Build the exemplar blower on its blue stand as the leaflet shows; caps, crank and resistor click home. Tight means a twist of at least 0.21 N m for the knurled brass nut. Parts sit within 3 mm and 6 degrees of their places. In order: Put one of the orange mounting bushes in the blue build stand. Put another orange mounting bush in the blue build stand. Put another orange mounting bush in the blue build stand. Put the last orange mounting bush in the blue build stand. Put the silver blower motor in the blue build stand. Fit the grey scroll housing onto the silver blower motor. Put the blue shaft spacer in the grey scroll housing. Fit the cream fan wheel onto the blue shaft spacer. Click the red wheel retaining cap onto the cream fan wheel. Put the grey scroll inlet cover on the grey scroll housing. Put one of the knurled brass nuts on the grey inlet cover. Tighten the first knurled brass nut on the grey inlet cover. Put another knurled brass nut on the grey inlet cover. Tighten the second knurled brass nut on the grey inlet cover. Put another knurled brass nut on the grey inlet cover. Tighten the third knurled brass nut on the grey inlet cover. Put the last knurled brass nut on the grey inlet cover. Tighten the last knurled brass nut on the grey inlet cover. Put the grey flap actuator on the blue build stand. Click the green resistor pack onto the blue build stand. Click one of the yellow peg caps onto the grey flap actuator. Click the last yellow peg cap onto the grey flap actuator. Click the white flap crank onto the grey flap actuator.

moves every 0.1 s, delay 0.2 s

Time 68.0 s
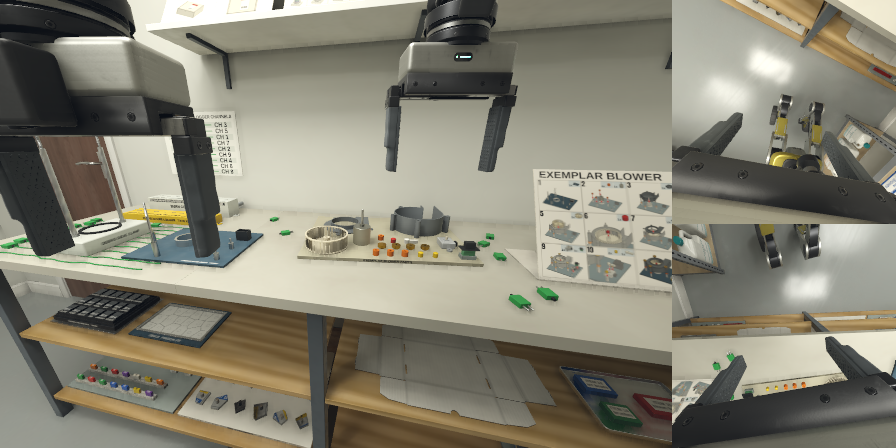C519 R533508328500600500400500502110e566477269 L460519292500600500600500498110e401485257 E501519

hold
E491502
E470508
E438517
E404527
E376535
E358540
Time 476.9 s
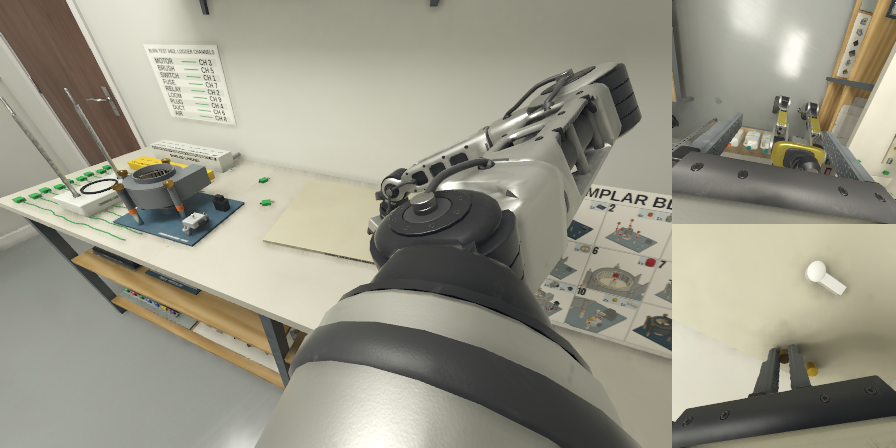C538 R535618368500600500589500546014e575517329 L425515217500600500540500592110e433479148 E434538

R470466500499514500500
R463470500499518500500
R460473500500518500500
R460474499500518500500
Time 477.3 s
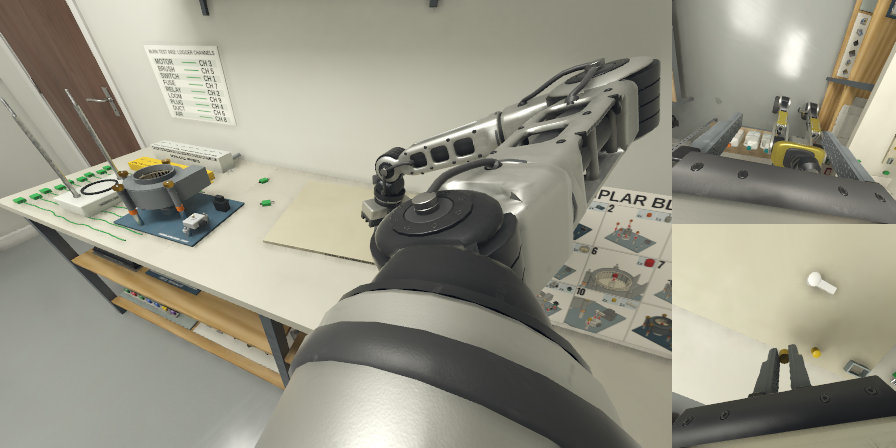C538 R528605368500600500593500537014e576515327 L425515217500600500540500592110e433479148 E434538

R460474499500519500500
R460474500500519500500
R461474500500519500500e482513519
R463475500500518501500e480515519
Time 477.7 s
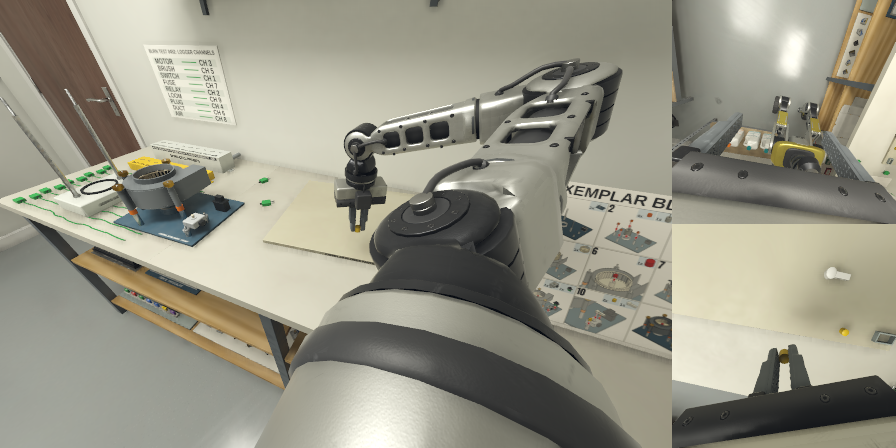C538 R512593368500600500599500510014e571517333 L425515217500600500540500592110e433479148 E434538

R466477500500516501500e479514518
R473483500500512500500e481512515
R481488500500509500500
R490493501500505500500
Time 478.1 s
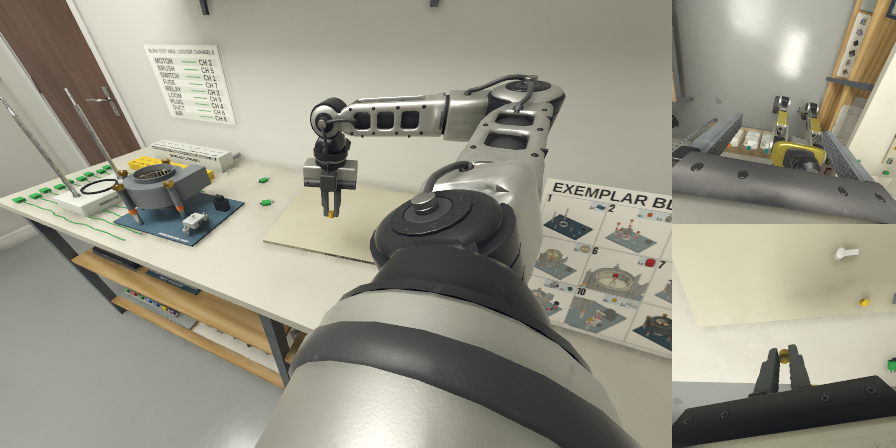C538 R498583368500600500599500487014e563522341 L425515217500600500540500592110e433479148 E434538

hold
hold
hold
hold
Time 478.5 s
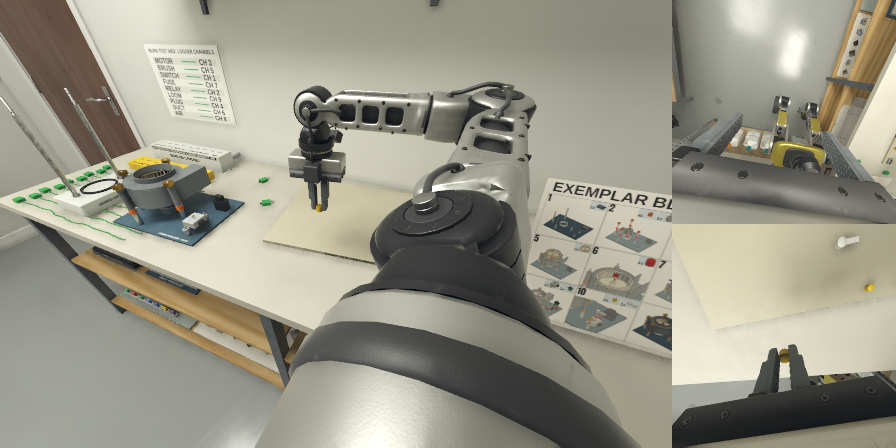C538 R491579368500600500597500476014e559525344 L425514217500600500540500592110e434479148 E434538

B501500500
B505500500
B513500500
R499501500 B524500501
B534500502
B542500502
